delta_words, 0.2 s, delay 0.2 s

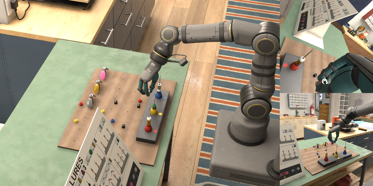R 57 1086 1204, -1 100 0, -75 -1 -66, 6, tips 12 29 105, 20 46 106, 5 48 105. Base. Camera 1232, 2 67 74, 100 -3 0

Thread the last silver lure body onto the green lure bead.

R right 25 up 18 away 10 cw 5 close 6t501506498i499496499m500498499 B500500500
